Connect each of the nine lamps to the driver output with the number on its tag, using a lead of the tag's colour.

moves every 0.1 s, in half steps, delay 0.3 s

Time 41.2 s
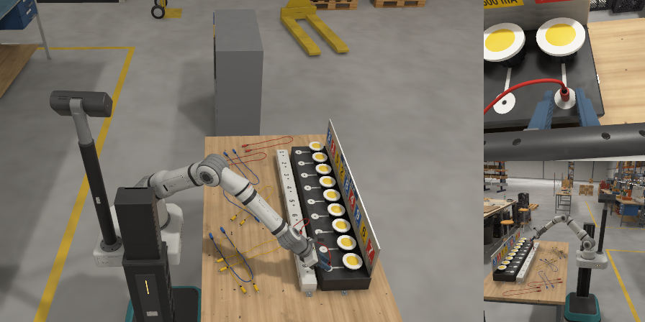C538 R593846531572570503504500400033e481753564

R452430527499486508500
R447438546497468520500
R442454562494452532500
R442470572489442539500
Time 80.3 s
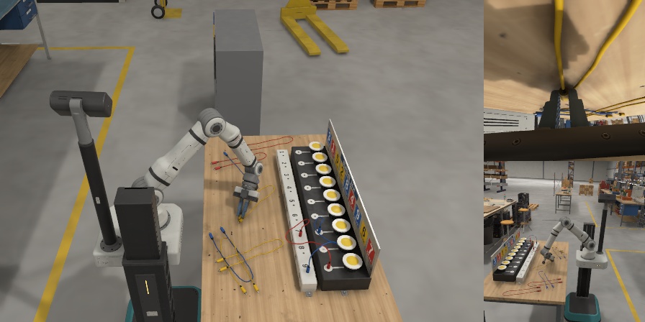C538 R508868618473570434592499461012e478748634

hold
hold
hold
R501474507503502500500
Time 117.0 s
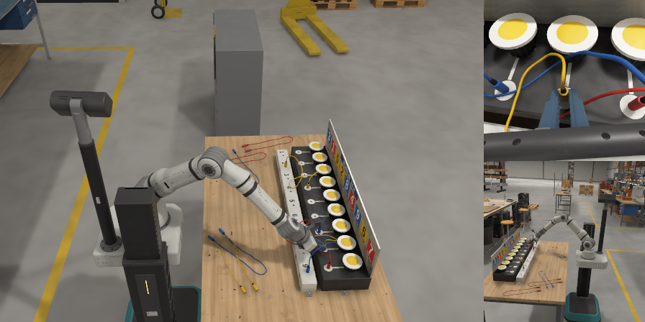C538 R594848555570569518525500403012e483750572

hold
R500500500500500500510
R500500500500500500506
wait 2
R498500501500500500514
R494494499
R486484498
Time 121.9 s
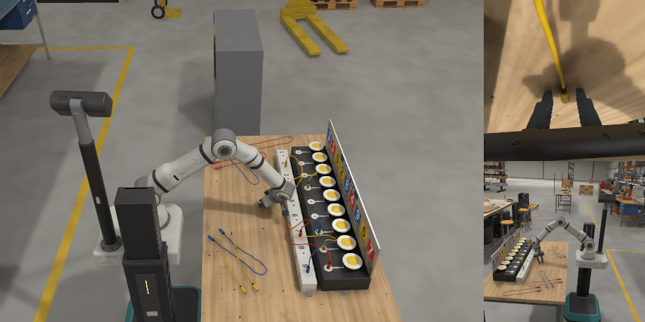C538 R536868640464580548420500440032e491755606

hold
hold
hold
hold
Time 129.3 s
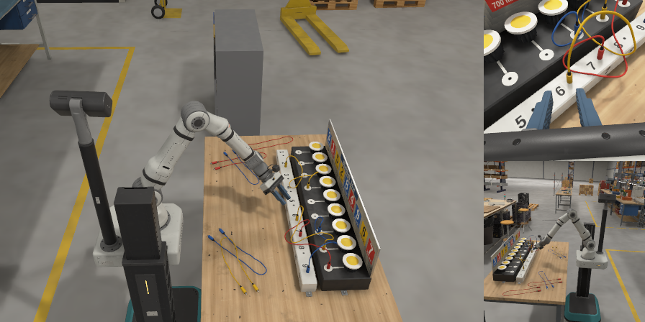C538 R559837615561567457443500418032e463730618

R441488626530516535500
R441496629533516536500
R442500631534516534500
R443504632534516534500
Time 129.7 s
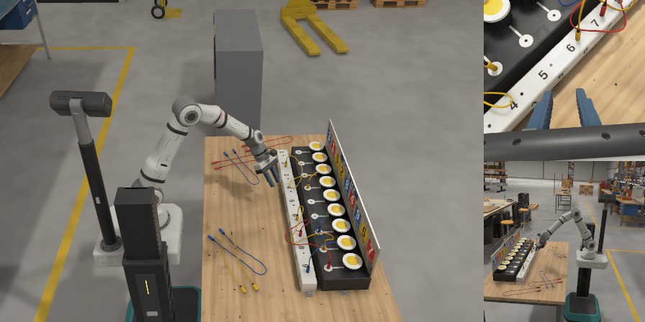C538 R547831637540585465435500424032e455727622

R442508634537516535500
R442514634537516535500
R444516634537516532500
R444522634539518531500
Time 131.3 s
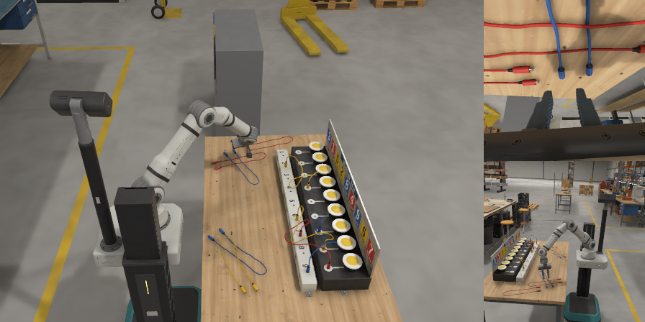C538 R504854736472573562408500460032e467748651

hold
R501504502
R497518512500502500500
R494534525
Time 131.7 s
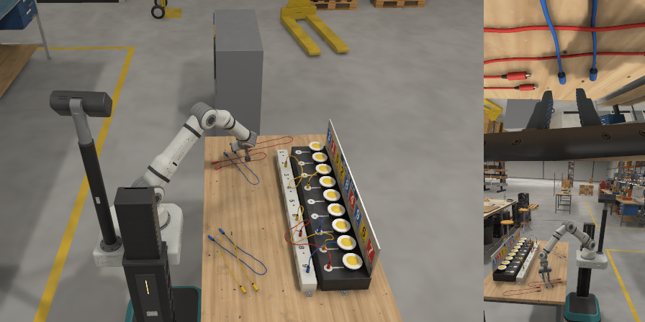C538 R504858738472571565408500461032e469752654

R490540530502502499500
R492536526
R493528518
R495520514
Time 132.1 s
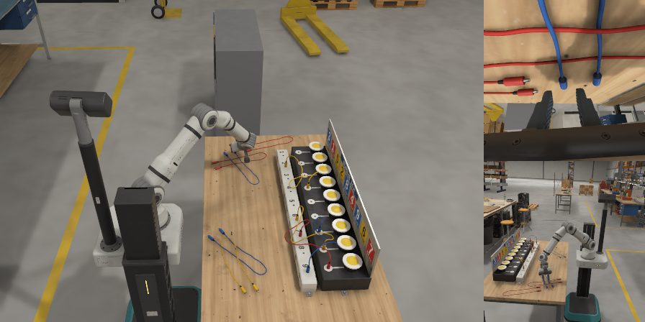C538 R503863743473571565408500462032e470756657

R497512510
hold
hold
R500500500500500500468
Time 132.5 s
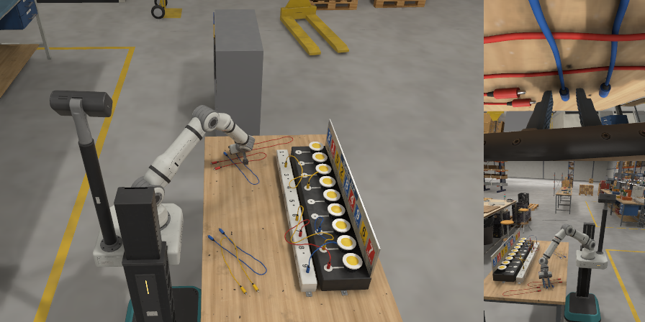C538 R501868745474571566407500462032e470759660

hold
hold
hold
R500500500
hold
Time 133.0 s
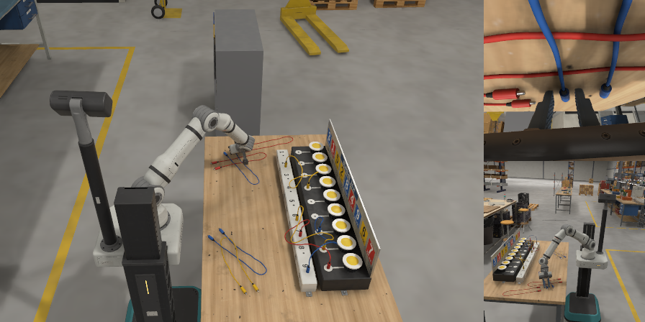C538 R501868746473571566407500462019e470760660

hold
hold
R500470500497500500500
R499436498493496498500
R496408495484484492500
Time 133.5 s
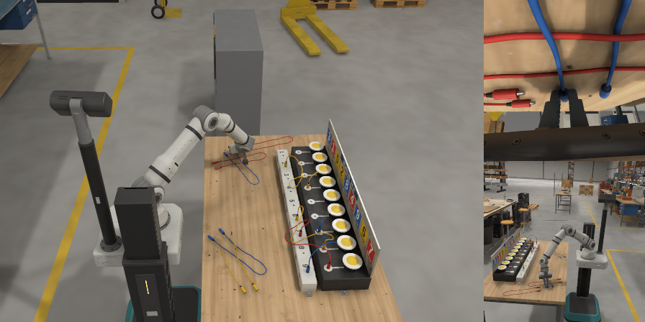C538 R501868746474571566407500462011e470760660

R495400491472472486500
R499392488463464478500
R498386484458458472500
R498386481457456467500
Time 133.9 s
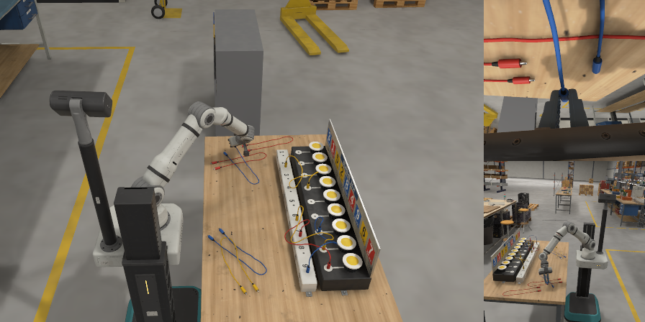C538 R501854745472576558410501456011e467754658

R498390481457456465500
R498392481461456462500
R497392480464454457500
R496392478467454454500
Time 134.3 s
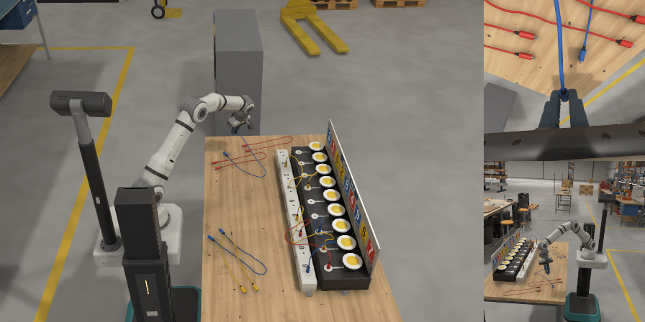C538 R500832742477594526427501431011e459747658

R494392479472454454500
R494390479476454450500
R496388478481454449500
R496384478485454448500
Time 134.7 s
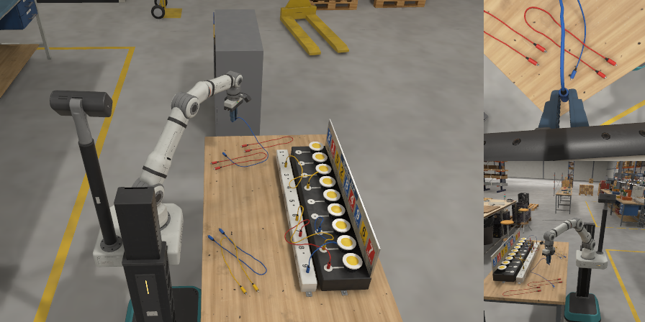C538 R500807737508600497457501410011e446741659

R498382478488456449500
R497378480494456446500
R497374480497456447500
R497368480502458450500
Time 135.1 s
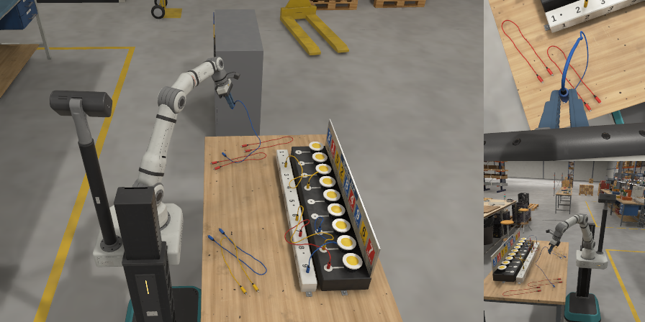C538 R499783733545589495488501401011e433730651

R499368483506462455500
R499368486507466460500
R497368487507470464500
R497368490510474470500
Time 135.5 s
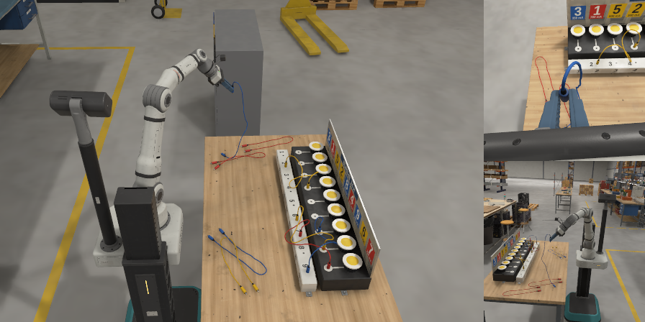C538 R499756729572568514519500402012e423720633

R498370491509480475500
R499374493505488486500
R500382497
R502400499
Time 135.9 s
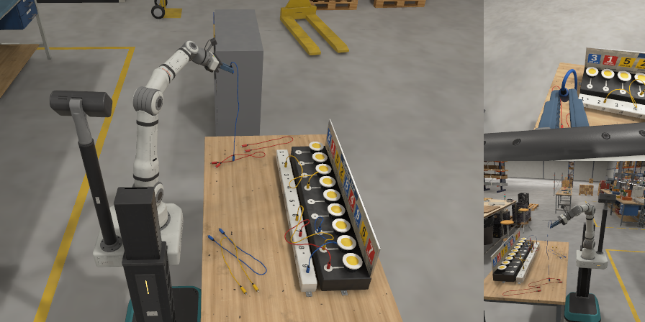C538 R498729727581549532537500407012e418716622

R502420499
R500452497502500499500
hold
hold
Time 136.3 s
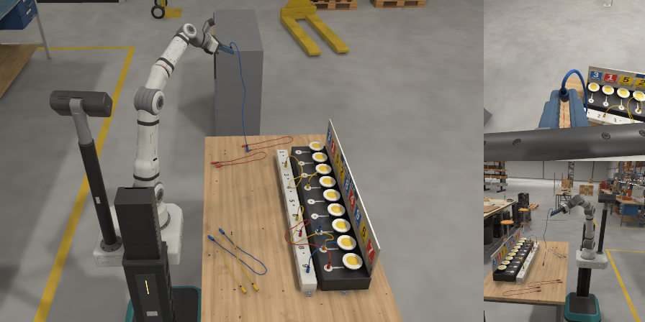C538 R498709727581548534539500408012e419717625

hold
hold
hold
hold
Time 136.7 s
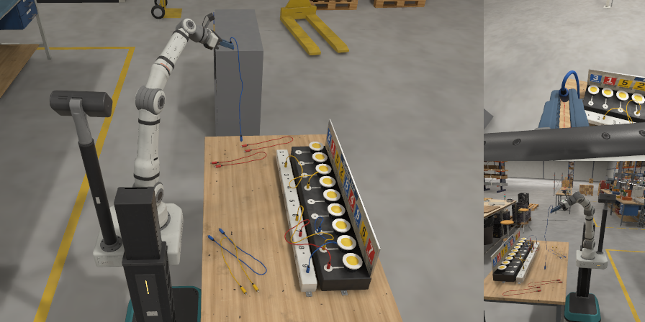C538 R498705726581547534539500408012e420717627

hold
hold
hold
hold
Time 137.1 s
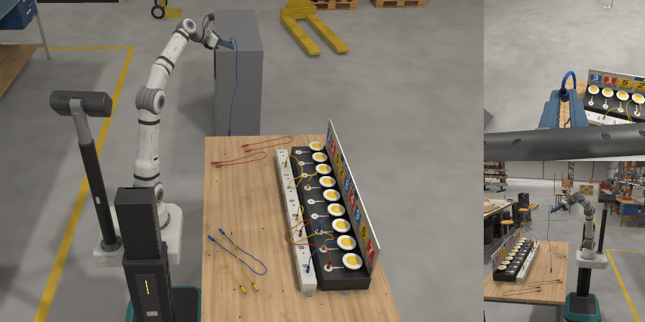C538 R498705726581547534539500408012e420717627

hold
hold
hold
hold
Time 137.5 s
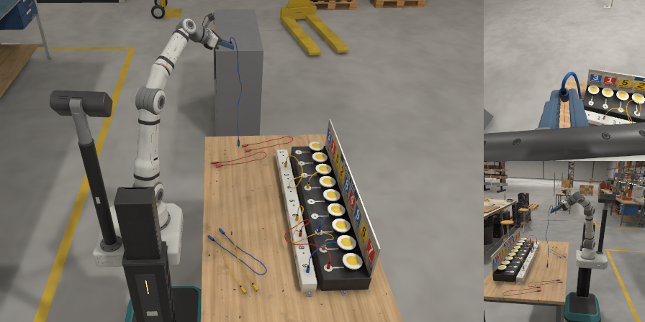C538 R498705726581547534539500408012e420717627

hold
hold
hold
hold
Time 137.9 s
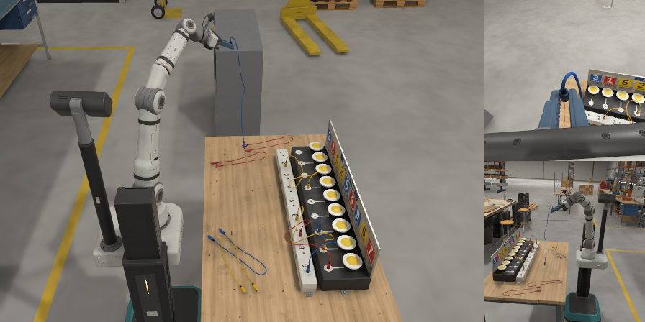C538 R498705726581547534539500408012e420717627

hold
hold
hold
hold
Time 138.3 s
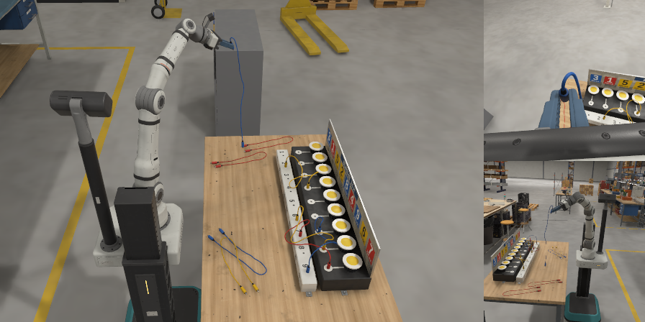C538 R498705726581547534539500408012e420717627

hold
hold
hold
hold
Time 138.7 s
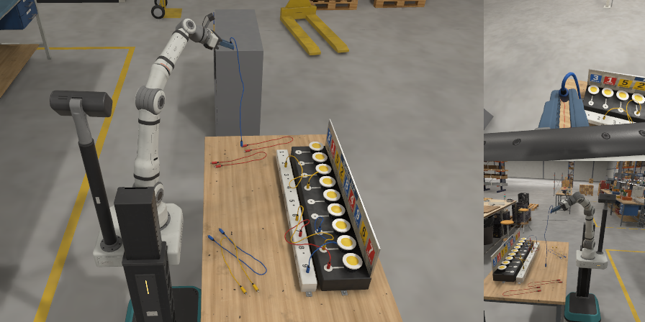C538 R498705726581547534539500408012e420717627

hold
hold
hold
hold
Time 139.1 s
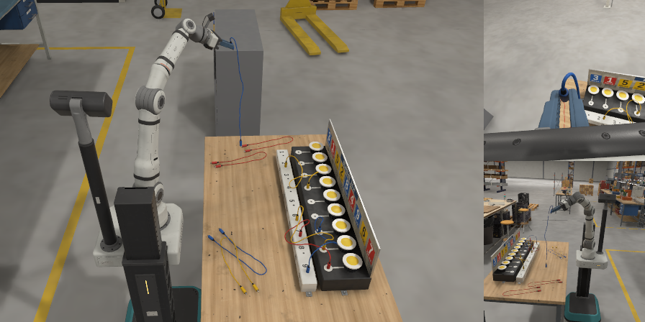C538 R498705726581547534539500408012e420717627

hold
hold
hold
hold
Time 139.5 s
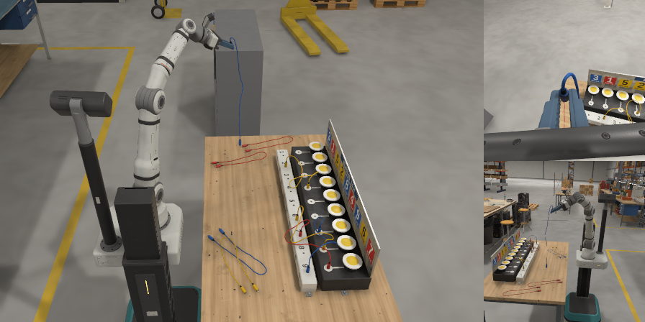C538 R498705726581547534539500408012e420717627

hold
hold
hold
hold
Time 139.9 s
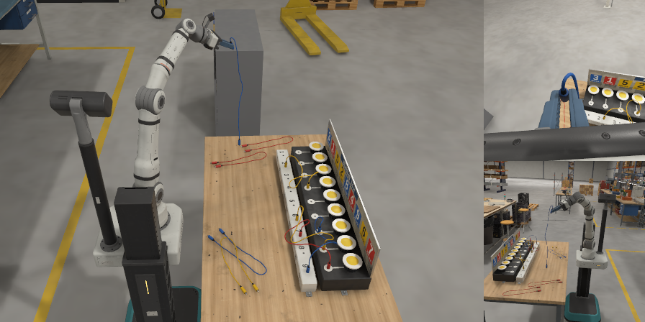C538 R498705726581547534539500408012e420717627

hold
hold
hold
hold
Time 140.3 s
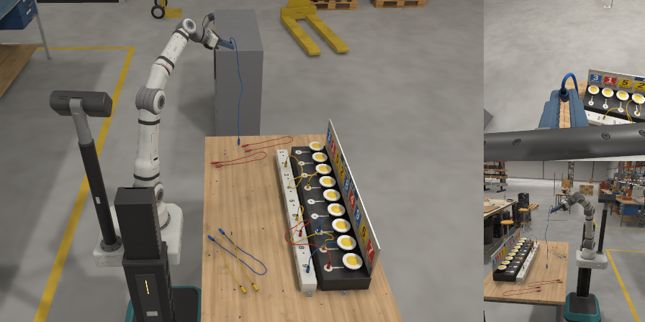C538 R498705726581547534539500408012e420717627

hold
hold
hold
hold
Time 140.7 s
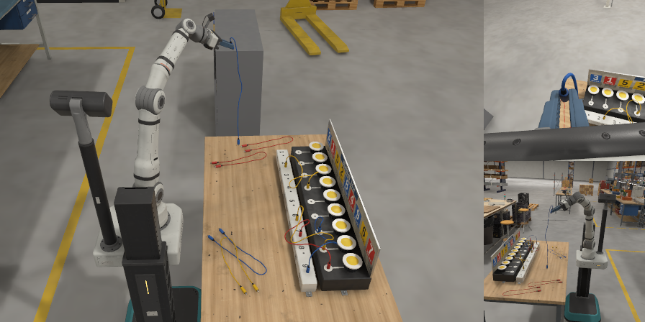C538 R498705726581547534539500408012e420717627

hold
R499516473498504501500
R499536443500506503500
R505554415498510504500
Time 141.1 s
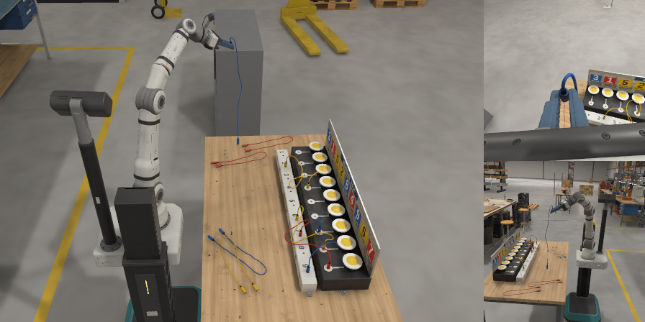C538 R498705726581547534539500408012e420717627

R515568405498514507500
R530586411497518510500
R542594417496520511500
R548598422496520511500
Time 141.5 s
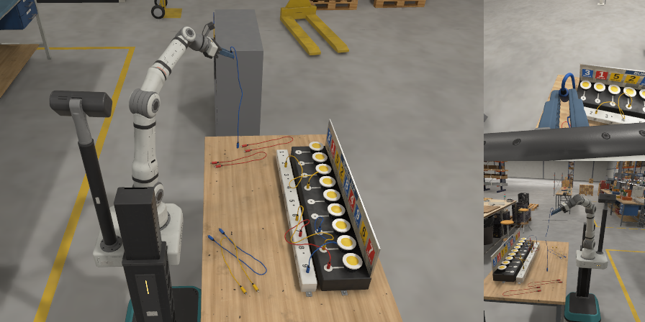C538 R499716711582549529533500406012e416714613

R552602430496520511500
R554606438499520511500
R554608443499518511500
R552610447499518508500
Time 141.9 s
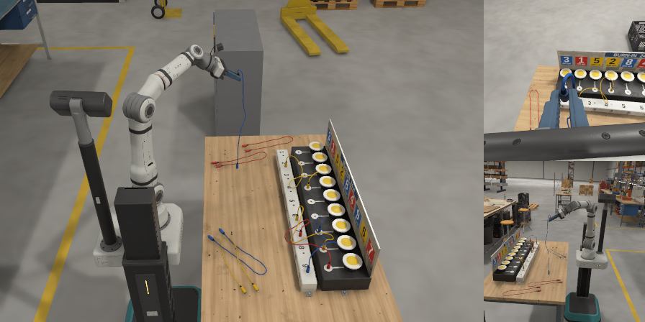C538 R508733697582555518521500402012e414714606

R549612449499518508500
R549616455499516508500
R551616458499516508500
R551616461500516510500
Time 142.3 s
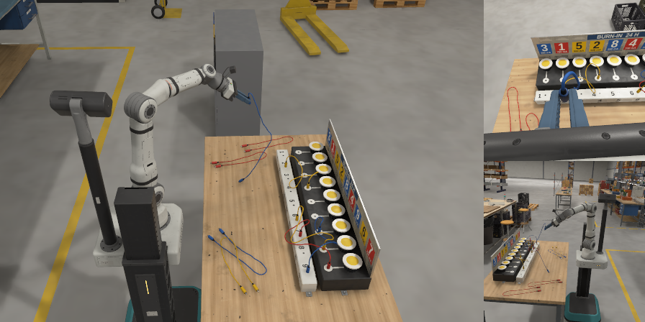C538 R519756685579561506508500400012e415714607

R553614464500516510500
R556614467501514507500
R559612472501514507500
R564610481501514507500
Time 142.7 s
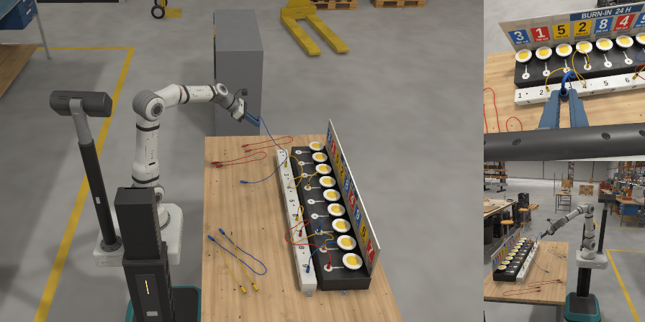C538 R530780676575566497496500400012e421715612

R573608489501512507500
R577606498501508504500
R579602504
R576602510
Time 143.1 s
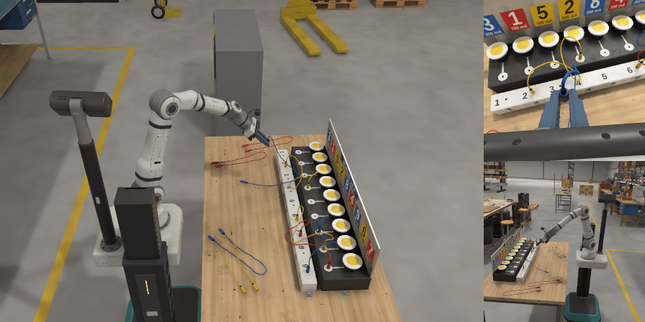C538 R545807671570571489485500401012e440721624

R570606512
R557604509
R545596503
R533578500
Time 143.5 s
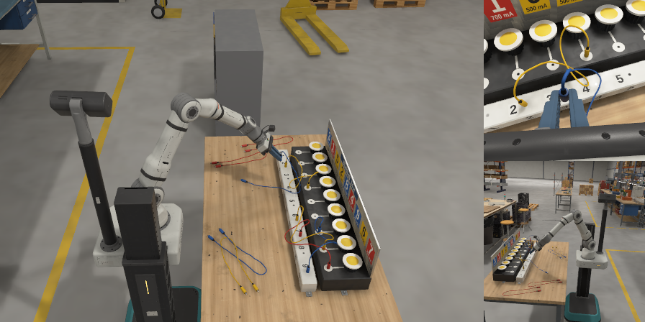C538 R560829672569571488483500401012e458732634

R523560500
R513532500
R503510500
hold
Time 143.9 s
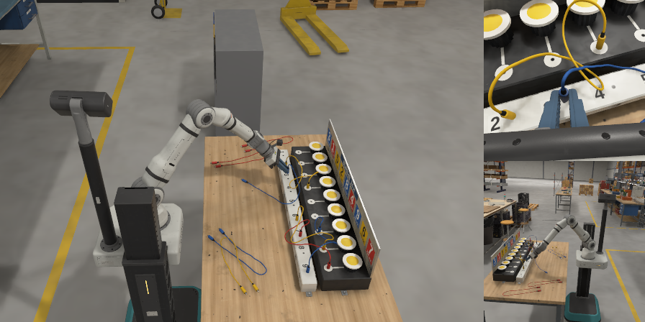C538 R568846673569571488483500401012e469742640

hold
hold
hold
R498506501
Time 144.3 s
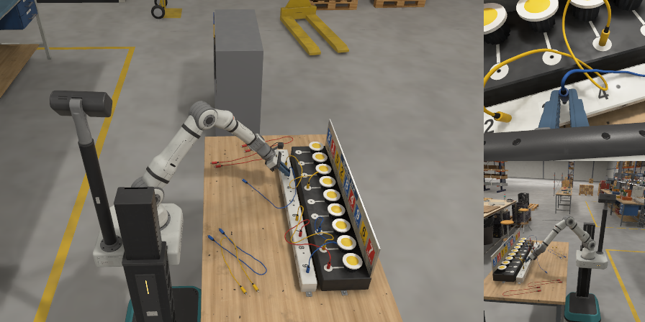C538 R568848673570571488484500401012e469743640

R500512503
R500514503
R500512503
R500514500
R500516500
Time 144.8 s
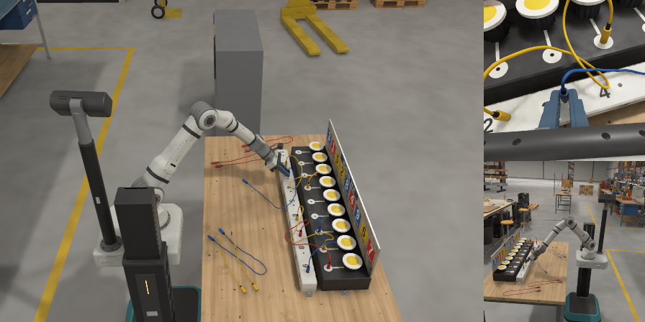C538 R568849673570571488483500401012e470744641

R500518500
R500526500
R501532502
R501536502
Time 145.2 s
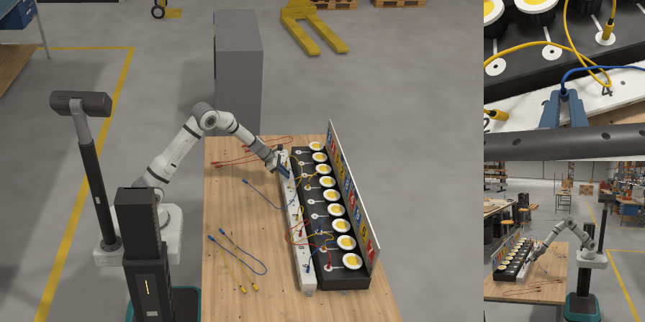C538 R568851673570570488483500401012e471745641

R501530502
hold
R498518501
R498506501
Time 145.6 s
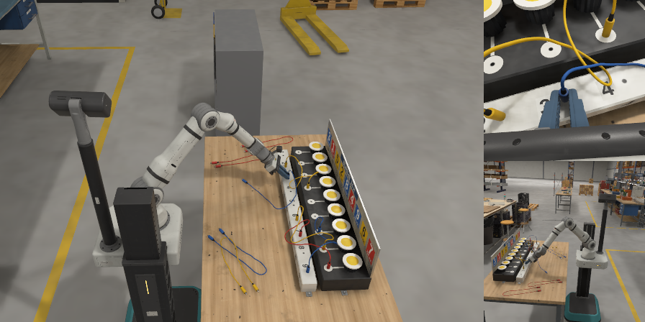C538 R568853673571569488483500401011e472747643

R498500501
R500496500
R498494501
hold
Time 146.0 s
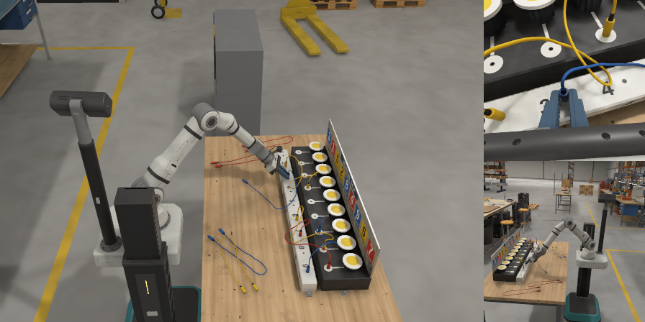C538 R568853673570570488483500401012e471746642

hold
R499498498
hold
hold
hold
